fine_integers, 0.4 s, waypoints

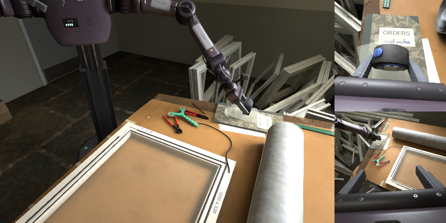R 410 -38 553, 26 78 -57, 95 -30 2, 110. L 496 739 61, 46 54 -71, 76 -65 0, 71. Camera 1202 106 649, -78 23 -58, 29 96 0
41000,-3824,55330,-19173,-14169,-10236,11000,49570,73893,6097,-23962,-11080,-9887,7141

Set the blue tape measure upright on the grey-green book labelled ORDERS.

41050,-3825,55307,-19164,-14165,-10249,11000,49641,73852,4088,-23920,-11077,-10010,6154
